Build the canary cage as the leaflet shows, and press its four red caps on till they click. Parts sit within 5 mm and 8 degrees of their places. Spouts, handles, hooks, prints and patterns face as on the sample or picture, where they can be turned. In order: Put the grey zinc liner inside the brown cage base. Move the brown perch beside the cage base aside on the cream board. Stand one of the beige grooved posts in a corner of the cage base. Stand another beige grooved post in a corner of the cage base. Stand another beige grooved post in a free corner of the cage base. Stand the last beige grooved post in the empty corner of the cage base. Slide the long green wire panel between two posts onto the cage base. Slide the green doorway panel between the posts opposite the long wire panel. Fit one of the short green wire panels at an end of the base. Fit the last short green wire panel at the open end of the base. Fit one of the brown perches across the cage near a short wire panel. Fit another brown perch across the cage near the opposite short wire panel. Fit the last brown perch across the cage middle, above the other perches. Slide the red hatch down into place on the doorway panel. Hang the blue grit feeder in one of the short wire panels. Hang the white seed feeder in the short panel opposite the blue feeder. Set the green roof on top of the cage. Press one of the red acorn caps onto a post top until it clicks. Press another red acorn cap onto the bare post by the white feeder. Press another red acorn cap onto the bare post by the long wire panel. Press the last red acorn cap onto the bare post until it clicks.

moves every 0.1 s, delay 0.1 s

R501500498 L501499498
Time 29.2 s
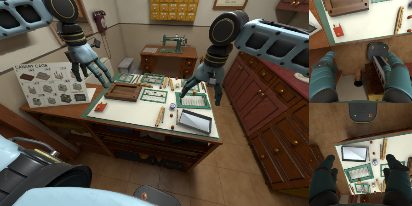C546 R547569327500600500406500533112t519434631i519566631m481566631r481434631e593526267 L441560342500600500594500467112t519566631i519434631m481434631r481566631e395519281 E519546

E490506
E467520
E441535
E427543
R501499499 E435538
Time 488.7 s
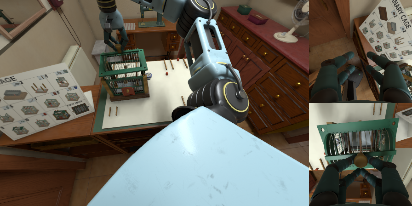C557 R461566371498600508401499488010t518487629i519514630m481504630r481495630e534532347 L370553258472593524522482596027t519521631i519478631m481479631r481521631e392549185 E450557

hold
R500500498
hold
hold
hold
hold
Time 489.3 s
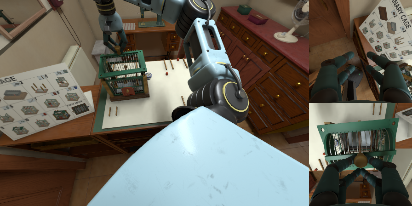C557 R460567371498600508401499487010t518487629i519514630m481504630r481495630e533532347 L370553258472593524522482596027t519521631i519478631m481479631r481521631e392549185 E450557

hold
R502499499
Rt501528483i499456464
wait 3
R502500498500501500500
R502500497499502500500
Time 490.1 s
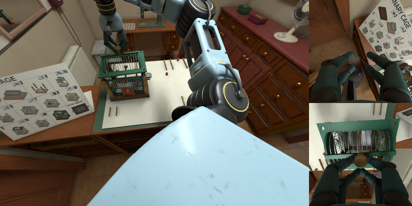C557 R460567371498600508401499488010t519487629i519514630m481504630r481495630e533532347 L370553258472593524522482596027t519521631i519478631m481479631r481521631e392549185 E450557

R503501497499503501500
R503501496499504501500
R503501496499504501500
R503501496499504501500
hold
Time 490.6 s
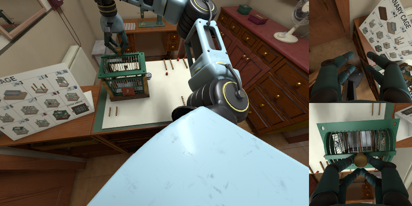C557 R461568370497600507400498492010t519487629i519514630m481504630r481495630e534533347 L370553258472593524522482596027t519521631i519478631m481479631r481521631e392549185 E450557

hold
hold
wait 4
R501499498501499500500
hold
R501499498501498500500
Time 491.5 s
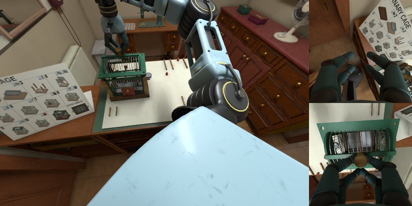C557 R461568369497600507400497493010t519487629i519514630m481504630r481495630e535533347 L370553258472593524522482596027t519521631i519478631m481479631r481521631e392549185 E450557

hold
hold
hold
R501500499
R501502499
R501504499
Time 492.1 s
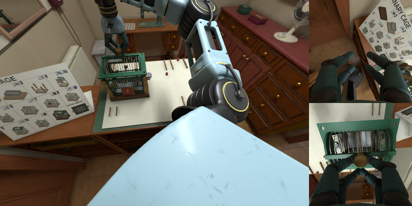C557 R461569369497600507400497492010t519487629i519514630m481504630r481495630e535533347 L370553259472593524522482596027t519521631i519478631m481479631r481521631e392549185 E450557

R501504499
R501503498
R501502498
hold
hold
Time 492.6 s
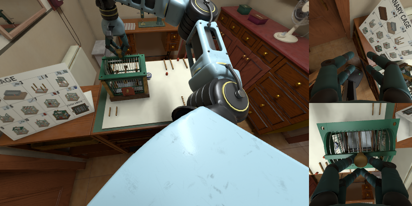C557 R461570369497600507400497492010t519487629i519514630m481504630r481495630e536534348 L370553258472593524522482596027t519521631i519478631m481479631r481521631e392549185 E450557

hold
R500498499
R500498500
R499498502501499499500t500528484i499456463
R499499503
R499499504
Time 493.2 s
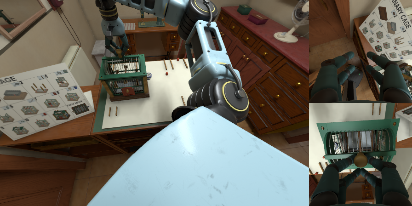C557 R461570369497600507400497491010t519487629i519514630m481504630r481495630e535534348 L370553259472593524522482596027t519521631i519478631m481479631r481521631e392549185 E450557

hold
hold
R501500500499500500500
R501501500
R500502500498500500500
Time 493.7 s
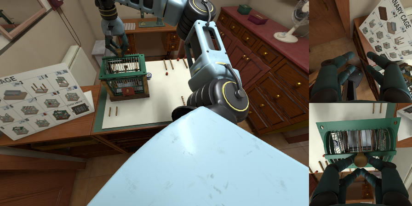C557 R460571371498600508400498491010t519487629i519514630m481504630r481495630e534534348 L370553259472593524522482596027t519521631i519478631m481479631r481521631e392549185 E450557

R500502501497500500500
R500502501497500500500
R501502501497500500500
hold
hold
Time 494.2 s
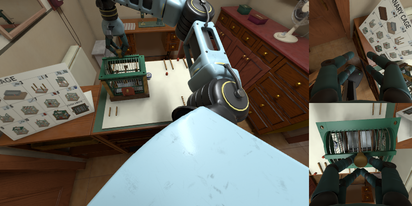C557 R460572371498600504400498491010t519487629i519514630m481504630r481495630e533534348 L370553259472593524522482596027t519521631i519478631m481479631r481521631e392549185 E450557

R501500499
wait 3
R501500499
R501502499
R501504498
R502504498501500500500
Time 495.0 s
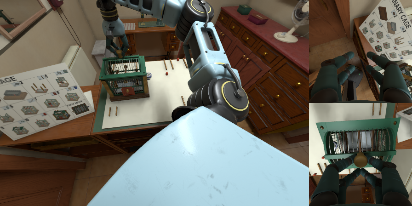C557 R460573372498600503400498491010t519487629i519514630m481504630r481495630e533535348 L370553259472593524522482596027t519521631i519478631m481479631r481521631e392549185 E450557

R502504498
R502504498
hold
hold
hold
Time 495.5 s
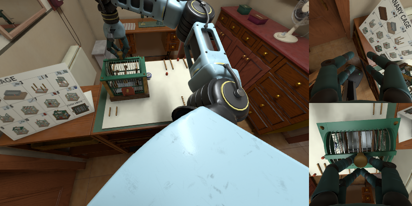C557 R460574371498600504400498491010t519487629i519514630m481504630r481495630e534535348 L370553259472593524522482596027t519521631i519478631m481479631r481521631e392549185 E450557

hold
Rt500522489i499463475m500468475r500533475
R500499499t500508497i500486494m500487493r500513493
R501494499t500499500i500501500m500501500r500499500
R501486499t500497500i500503500m500503500r500497500
R501474499t500495500i500505500m500505500r500495500
R501464498t500487500i500512500m500517500r500483500
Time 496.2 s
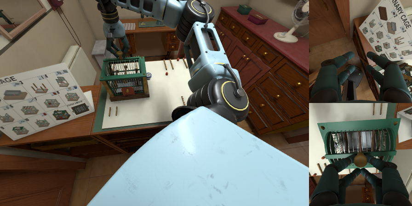C557 R460573371498600504400498491016t519484630i519516631m481507631r481493631e534535348 L370553259472593524522482596027t519521631i519478631m481479631r481521631e392549185 E450557

R501469497t500485500i500513499m500517500r500483500
Rt500486500i500512499
Rt500499501i500502500m500507500r500493500
Rt500505500i500497500
Rt500506500
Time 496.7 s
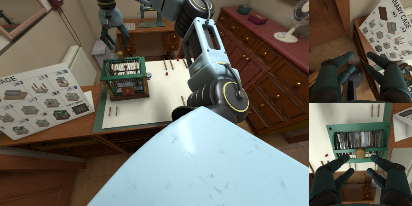C557 R461564371498600504400498491046t519468630i519530630m481524631r481476631e532532347 L370553259472593524522482596027t519521631i519478631m481479631r481521631e392549186 E450557

hold
R502497500500499500500t500502500i500497500
R506489507500496500500t500504500i500494499m500493499r500507499
R511483516499491501500t500502500i500498500m500500501r500501500
R522492529498484501500t500505499i500492498m500491498r500509498
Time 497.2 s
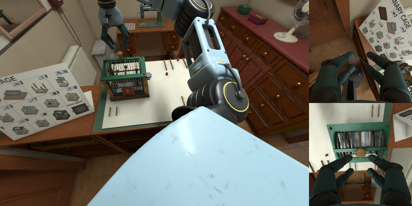C557 R461563372498600504401498490033t519475631i519525630m481524631r481476631e532531347 L370553259472593524522482596027t519521631i519478631m481479631r481521631e392549186 E450557

R533508539498478501500t500499501i500501501m500503501r500497501
R543527545498474501500i500502501
R549540546499473501500m500505501r500495501
R553548542500473501500
R555552538501474501500e535520501
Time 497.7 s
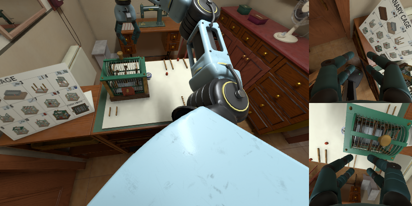C557 R473567386496600500407496463031t519476631i519523631m481523631r481477631e538535348 L370553259472593524522482596027t519521631i519478631m481479631r481521631e392549185 E450557

R557554532501475500500
R558555528502476500500
R558556523502476499500
R558558520502477499500
R558559516502478498500
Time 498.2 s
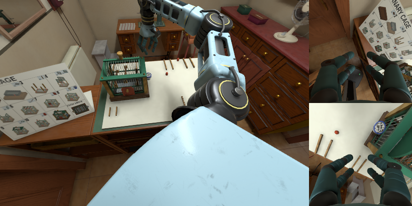C557 R495589399495600499426496433032t519476631i519524631m481524631r481476631e553543347 L370553259472593524522482596027t519521631i519478631m481479631r481521631e392549185 E450557

R557560513502480498500
R553560509502482498500
R546557507502485498500
R533548504502489498500
R521537501502493499500
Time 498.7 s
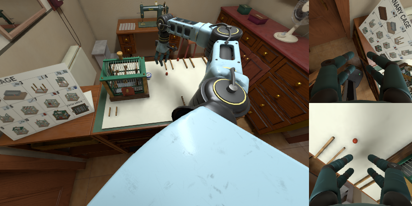C557 R516613405497600500446498416032t519476631i519524631m481525631r481476631e563550344 L370553259472593524522482596027t519521631i519478631m481479631r481521631e392549185 E450557

R511525500
R506516499501498500500
R503509499
hold
hold
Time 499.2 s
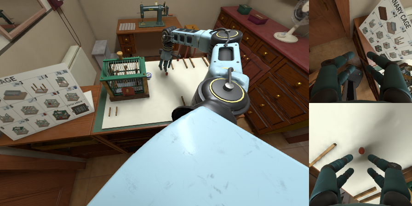C557 R522624406498600501452500412032t519476631i519524631m481525631r481476631e565552343 L370553259472593524522482596027t519521631i519478631m481479631r481521631e392549185 E450557

hold
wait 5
R499507497
R499516495
R499522495
R500522496t500506500i500495500m500495500r500505500
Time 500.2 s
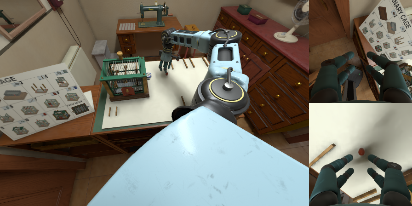C557 R521626406498600501452500412032t519476631i519524631m481525631r481476631e564552343 L370553259472593524522482596027t519521631i519478631m481479631r481521631e392549186 E450557

R500517498500500500500
R500511498t500506500i500495500m500495500r500505500
Rt500506500i500495500m500495500r500505500
Rt500506500i500495500m500495500r500505500
Rt500506500i500495500m500495500r500505500
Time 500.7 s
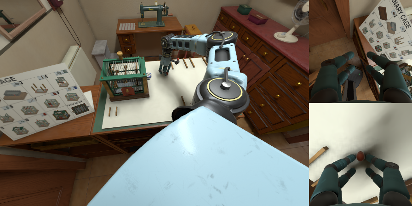C557 R521633405498600501452500412020t519483632i519519631m481519631r481481631e563554344 L370553259472593524522482596027t519521631i519478631m481479631r481521631e392549185 E450557

Rt500506500i500495500m500495500r500505500
Rt500501499i500501500m500495500r500505500
Rm500495500r500505500
Ri500500499m500495500r500505500
Rm500495500r500505500
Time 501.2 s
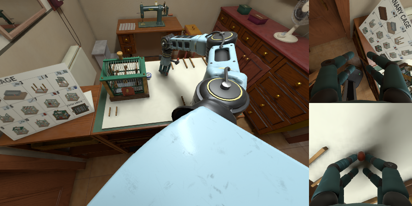C557 R521633405498600501452500412016t519486631i519518632m481512631r481488631e563554344 L370553259472593524522482596027t519521631i519478631m481479631r481521631e392549186 E450557

Rm500495500r500505500
Rm500495500r500505500
Rt500503499i500495499m500496498r500504498
Rt500507497i500489496m500491495r500509495
Rt500510496i500484494m500487492r500513492
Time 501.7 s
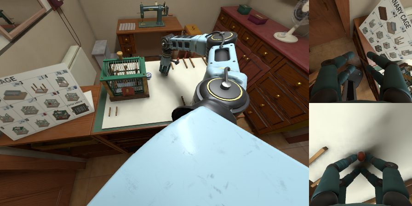C557 R521633405498600501452500412015t519486631i519518631m481507631r481493632e563554344 L370553259472593524522482596027t519521631i519478631m481479631r481521631e392549186 E450557

R500498499m500488493
R500494499m500488494r500512494
R500488499
R501481499
R500476499
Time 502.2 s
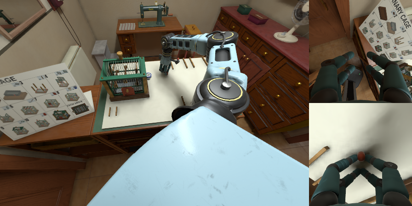C557 R521631405498600501452500412012t519488630i519516631m481506630r481494630e563554344 L370553259472593524522482596027t519521631i519478631m481479631r481521631e392549185 E450557

R500480498
hold
hold
R500497499
hold
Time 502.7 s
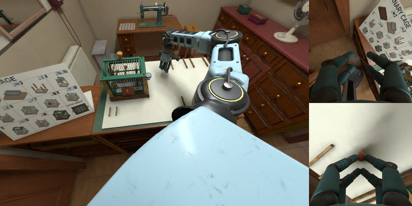C557 R521626405498600501452500412012t519488630i519516631m481506630r481494630e565552343 L370553259472593524522482596027t519521631i519478631m481479631r481521631e392549186 E450557

hold
R497483499500499500500
R491466498500498500500
R479449497500492500500
R467439494500486500500
R455436492500481500500e475484509
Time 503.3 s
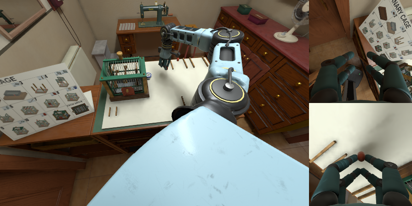C557 R519618405498600501454500411012t519488630i519516631m481506630r481494630e565551343 L370553259472593524522482596027t519521631i519478631m481479631r481521631e392549185 E450557

R447437489500478500500e468480511
R440441486500475500500e460480513
R437444483500474500500
R435448478500473500500
R433452474500473500500
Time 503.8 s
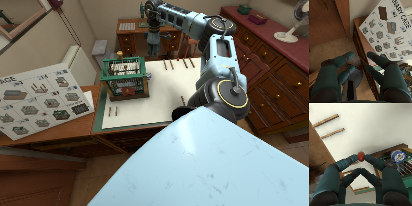C557 R498594401498600500482500402012t519488630i519516631m481506630r481494630e554545347 L370553259472593524522482596027t519521631i519478631m481479631r481521631e392549185 E450557

R433456470500473500500
R433458467500474500500
R433462462500475500500
R434465457500477500500
R436469452500480501500
